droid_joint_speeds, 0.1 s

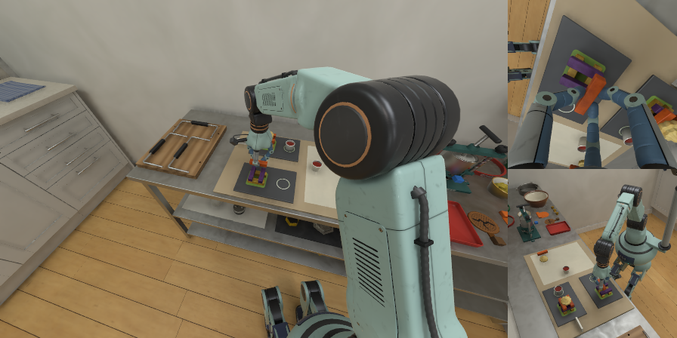R joints -13 23 81 -3 65 36, 519 114 104, -1 0 -100, 92 -38 -1, 20, tips 0 -20 147, 14 10 146, -14 10 146. Torso joints 154. Base. Camera 60 199 581, 66 -9 -75, -14 -99 0

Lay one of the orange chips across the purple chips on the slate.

[0.01, 0.13, 0.06, 0.00, -0.18, 0.00, 0.96, 0.000, 0.000, 0.000, 0.000, 0.000, 0.000, 0.000, 0.000, 0.000, 0.000, 0.000, 0.000, 0.00]
